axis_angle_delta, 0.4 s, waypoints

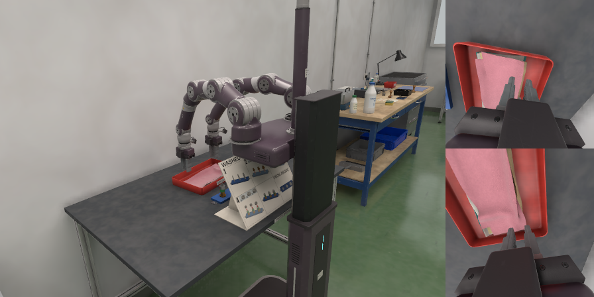R 563 -105 95, 0 1 -100, 100 10 0, 21. L 533 129 95, 1 0 -100, 100 10 1, 22. Base. Camera -700 1060 761, 67 -66 -34, -71 -70 -4

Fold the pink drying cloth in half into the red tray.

right position: -0.6 -0.1 0.8; rotation: -0.15 0.99 0.03 0.3
left position: -0.6 -0.1 0.7; rotation: 0.10 1.00 -0.01 0.3
base: 0.0 0.0 0.0
